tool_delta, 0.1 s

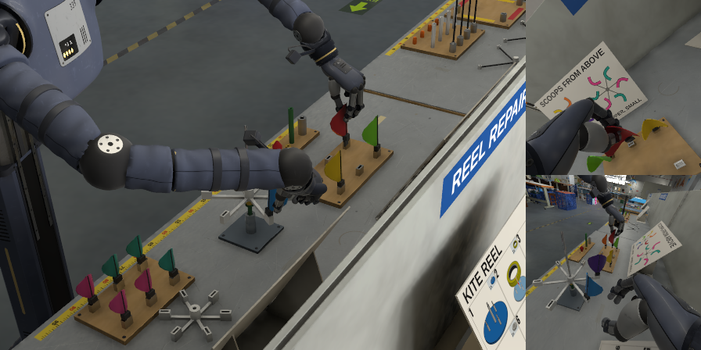R 3 929 1311, -34 90 26, 62 0 79, 33, tips 15 23 124, 24 70 125, 6 70 125, -10 40 66, -21 39 59. L 152 943 1677, 1 100 0, -84 1 55, 0, tips 16 -42 125, 24 -53 125, 7 -52 125, -10 -41 57, -21 -41 52. Base. Camera 1139, -3 55 83, 100 5 0

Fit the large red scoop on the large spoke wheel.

R500500500500500500501t500500500i500500500m500500500r500500500l500500500 L542517473500501499500t501484493i498508497m499508496r499500500l500499499 B500500500
